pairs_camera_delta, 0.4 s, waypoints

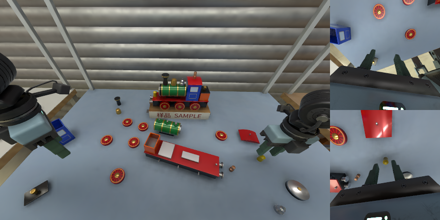R 360 147 414, 0 72 69, 100 3 -3, 36. L -285 96 317, 0 73 69, 76 45 -48, 54. Base. Camera 447, 0 -73 -69

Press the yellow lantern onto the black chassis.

R: position x=+0 y=+0 z=+0 | L: position x=-112 y=+6 z=-36 rotation rx=-0.7 ry=+7.5 rz=+7.4 | base forward=+0 left=+0 turn_left=+0.0
